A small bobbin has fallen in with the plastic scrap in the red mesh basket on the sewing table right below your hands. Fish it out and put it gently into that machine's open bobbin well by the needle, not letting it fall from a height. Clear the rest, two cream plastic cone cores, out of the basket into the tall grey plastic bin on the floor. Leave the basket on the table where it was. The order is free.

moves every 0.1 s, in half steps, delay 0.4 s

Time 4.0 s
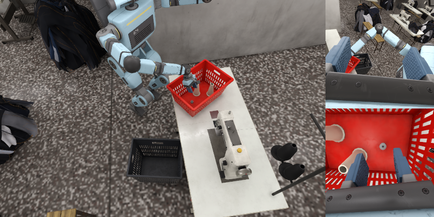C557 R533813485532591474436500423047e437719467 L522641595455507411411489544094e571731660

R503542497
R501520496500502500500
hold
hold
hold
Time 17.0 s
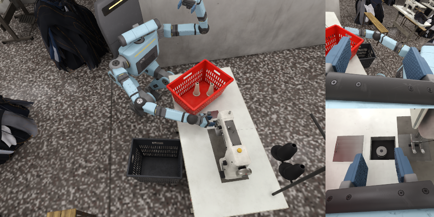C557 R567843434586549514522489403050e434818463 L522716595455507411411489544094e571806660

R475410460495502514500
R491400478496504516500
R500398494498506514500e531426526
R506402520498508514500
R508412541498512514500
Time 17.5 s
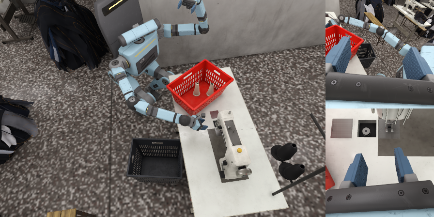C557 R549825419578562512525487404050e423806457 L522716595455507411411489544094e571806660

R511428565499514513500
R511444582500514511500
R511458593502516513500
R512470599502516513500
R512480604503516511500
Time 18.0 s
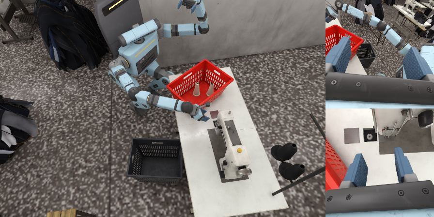C557 R549799423569572505519488402050e429787463 L522716595455507411411489544094e571806659

R510488603505516510500
R510494603505516510500
R513500606505516510500e515458531
R513506606505516510500e522460535
R515514604505516510500e527468536
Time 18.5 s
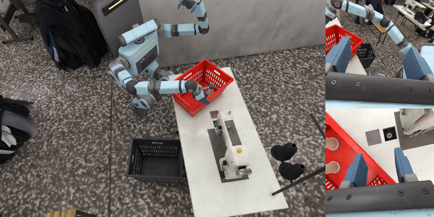C557 R553790450561579496504492400050e427773467 L522716595455507411411489544094e571806660

R516524600506514508500
R519532597506514508500
R523546593506514508500
R525556587504512507500
R529566571504510507500
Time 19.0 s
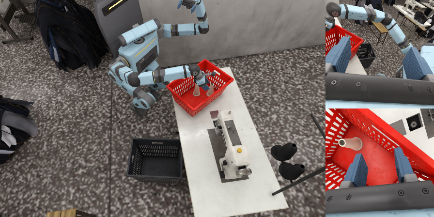C557 R556791477553584491490495401050e432763476 L522716595455507411411489544094e571806660

R530572556504508504500
R528562535503504503500
R520544514501502501500
R510522504
hold
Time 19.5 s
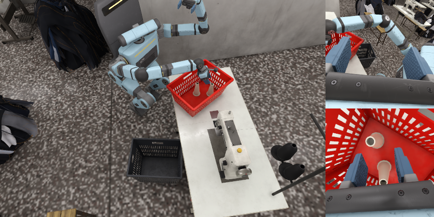C557 R563804501546588489478499402050e444762485 L522716595455507411411489544094e571806660

R500500500
hold
R501502499
R506512497
R511522497500500500497e510508507
R515532495
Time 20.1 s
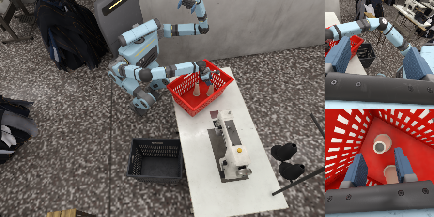C557 R568815506544589489476500403050e450767488 L522716595455507411411489544094e571806660

R517534494
R515532495500500500497
R513526498
R506514500
R501504499
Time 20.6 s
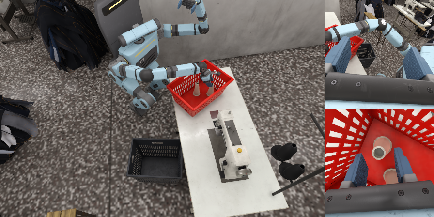C557 R570819505544589489476500403047e452769489 L522716595455507411411489544094e571806660

hold
R500500500500500500497
R500500500500500500496
R500500500500500500497
hold
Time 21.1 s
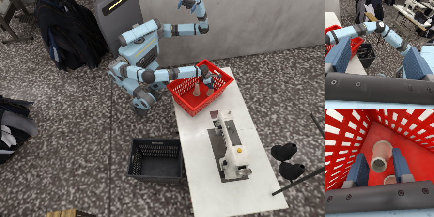C557 R572825504544589489476500403044e454773490 L522716595455507411411489544094e571806660

R500500500500500500497
hold
R500500500500500500497
hold
R500500500500500500497
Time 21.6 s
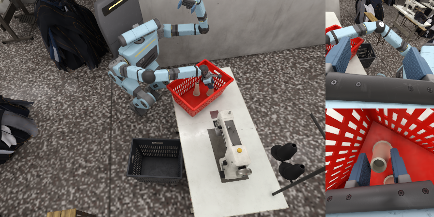C557 R573825504544589489476500403038e454773490 L522716595455507411411489544094e571806660

hold
hold
hold
R500480500
R497456497
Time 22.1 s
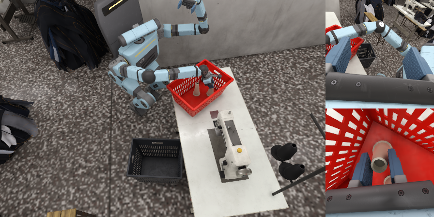C557 R573825504544589489476500403030e454773490 L522716595455507411411489544094e571806660

R490428490500502500500
R480412484500504500500
R467410474501506501500
R455414466501506501500
R445420456500508500500
R439426451499510501500e441454478
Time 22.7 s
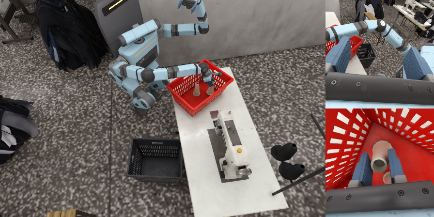C557 R572816503544589489475500403030e453769490 L522716595455507411411489544094e571806660

R436430448500510503500
R435434447501510501500
R433438445501510501500
R430440443500512503500
R429444444500512503500
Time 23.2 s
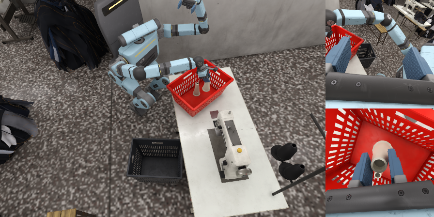C557 R560795495543589486469500405030e440757485 L522716595455507411411489544094e571806660

R427448443500512503500
R426452439501512501500e437480482
R424458437503512503500
R420468436502512504500
R420480433502512504500
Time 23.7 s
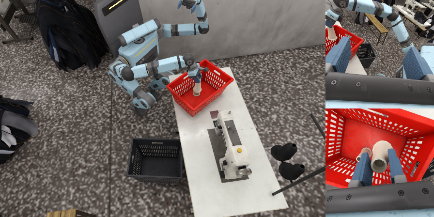C557 R539775478540590482459500409030e422750478 L522716595455507411411489544094e571806660

R420494430502512504500
R421512432502514504500e433510475
R426534436502514504500e434516474
R432554441502512504500e438526472
R443572447503512503500e445534471
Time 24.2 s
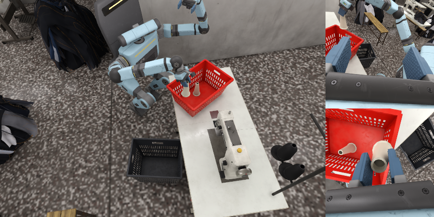C557 R519765462536591479449500414030e404747472 L522716595455507411411489544094e571806660

R450582453503512503500e452536472
R458588460502510504500e457536476
R462592464501510501500e464538477
R466596466501512501500e467538480
R466598469501512501500e471538481
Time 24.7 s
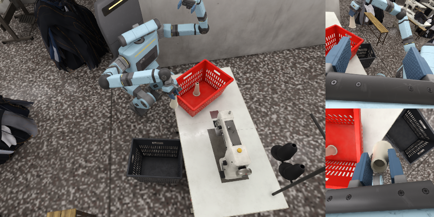C557 R498774445530593477439500421030e386754464 L522716595455507411411489544094e571806660

R468596473501512501500e473538482
R467596474500512500500
R467598474500510500500e471558478
R465598473501510501500e472558480
R462598473501512501500
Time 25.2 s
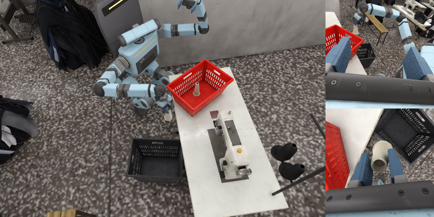C557 R486802433525594475430500429030e375764458 L522716595455507411411489544094e571806660

R460594476500512500500e471552487
R457592476500512500500e468560487
R455594475500512500500e467552491
R453592475500512500500e472540495
R451590476500512500500e470544497
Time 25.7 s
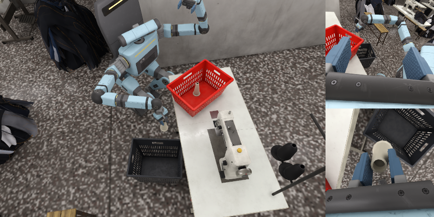C557 R476830426522594473422500437030e368778453 L522716595455507411411489544094e571806660

R451590476500512500500e470552497
R448592476500512500500e470544500
R447590475500510500500
R448588476500510500500
R450590478500512500500e479540502
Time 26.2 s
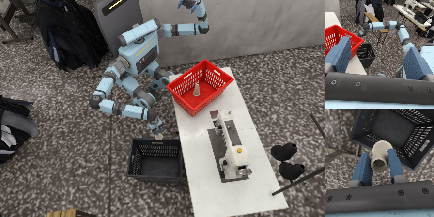C557 R464856419519594471416500446030e359792451 L522716595455507411411489544094e571806660

R451592479500510500500e482540502
R451590479500510500500e487530502
R457584482500510500500e494522500
R468568487499506501500e504518498
R478548491499504501500
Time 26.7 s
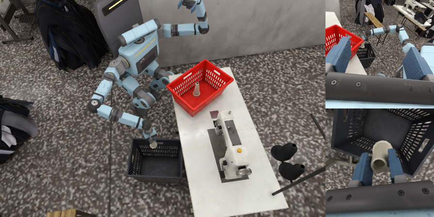C557 R449882412515594469410500456030e352803451 L522716595455507411411489544094e571806660

R489522495
R496504499
hold
hold
R499518499
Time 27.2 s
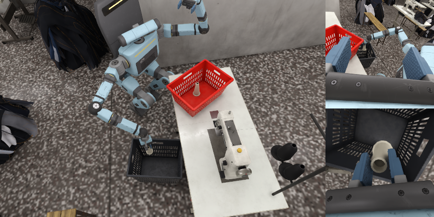C557 R439902408513594468407500463030e351810451 L522716595455507411411489544094e571806660

R494540497
R491566497e513532498
R489584495e520538497
R486594495e532534495
R487596493
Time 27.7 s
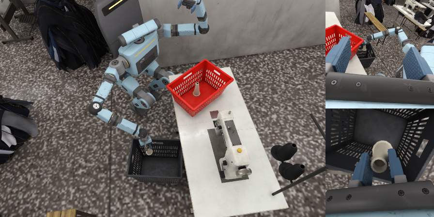C557 R438904408512594468407500463030e351810451 L522716595455507411411489544094e571806660

R486598495
R486600495
R486598495e544546500
R486598495e547550503
R487598493e544558509
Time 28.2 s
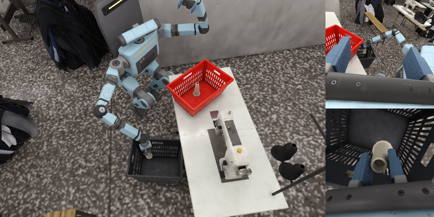C557 R435928406512594468407499463030e358820450 L522716595455507411411489544094e571806660

R486598495e546562513
R486598495501502499500e547566517
R486598495e547574523
R487598493500500500500
R487596493
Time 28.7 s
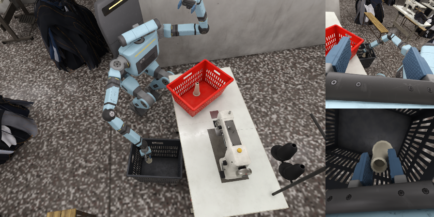C557 R431953405512594468407500463030e371834451 L522716595455507411411489544094e571806660

R487592493
R490582493
R491566495
R493546496500500500520
R494524497
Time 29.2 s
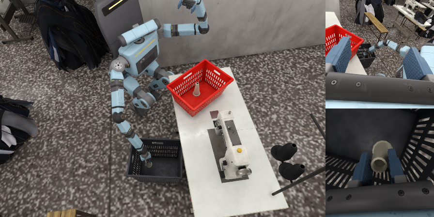C557 R427983403513594469407500463030e383857459 L522716595455507411411489544094e571806660

hold
R499500499
hold
hold
hold
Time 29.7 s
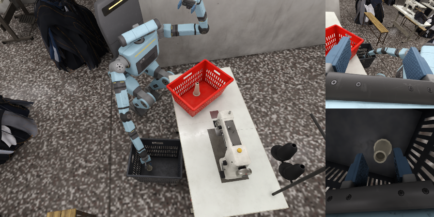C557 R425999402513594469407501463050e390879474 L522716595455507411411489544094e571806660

hold
hold
hold
hold
hold
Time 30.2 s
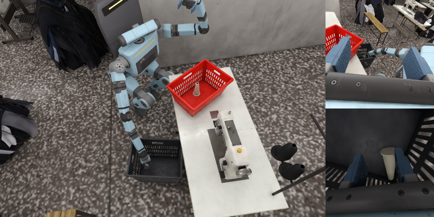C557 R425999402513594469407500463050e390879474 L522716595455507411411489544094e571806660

hold
hold
hold
hold
hold
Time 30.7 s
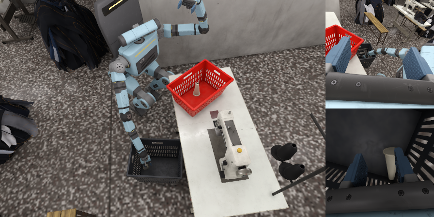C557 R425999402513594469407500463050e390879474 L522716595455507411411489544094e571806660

hold
hold
hold
hold
hold
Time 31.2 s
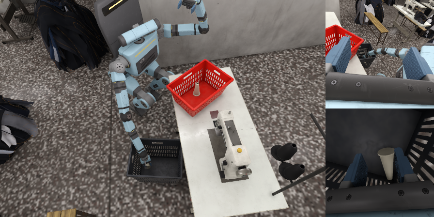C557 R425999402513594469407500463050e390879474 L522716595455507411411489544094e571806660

hold
R504478498
R507454501
R507426507499498501500
R510410515500494500500e461382428
